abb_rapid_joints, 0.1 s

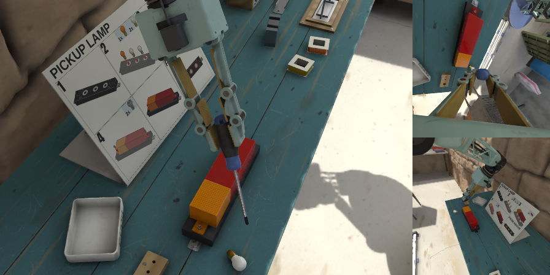R joints -25 68 46 28 89 97, 819 552 220, -52 28 -81, -85 -27 45, 31. Torso joints 243. Camera 623 1046 801, 28 -60 -75, -90 -43 0
MoveAbsJ [-25.4,68.4,46.2,28.3,88.8,97.5], vmax, fine, tool0;
g_MoveTo 31.4;
Set_torso [242.8];

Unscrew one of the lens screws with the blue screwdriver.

MoveAbsJ [-31.3,68.1,40.9,15.2,88.8,108.1], vmax, fine, tool0;
g_MoveTo 0.0;
